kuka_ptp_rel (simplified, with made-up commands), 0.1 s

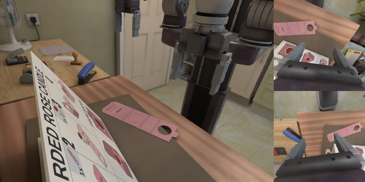R joints 7 0 18 120 0 42 -7, 346 -225 292, 0 0 -100, 0 100 0, 94. L joints -4 32 0 104 0 44 4, 472 161 251, 0 0 -100, 0 100 0, 94. Torso joints 912. Base. Camera 849 313 434, -64 -58 -51, -70 72 5

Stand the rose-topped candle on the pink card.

R: PTP_REL {A1 0.44, A2 1.93, A3 0.36, A4 -1.70, A5 1.25, A6 -1.30, A7 -3.38}
L: PTP_REL {A1 -0.07, A2 0.46, A3 0.38, A4 0.07, A5 -0.01, A6 -0.86, A7 -2.42}
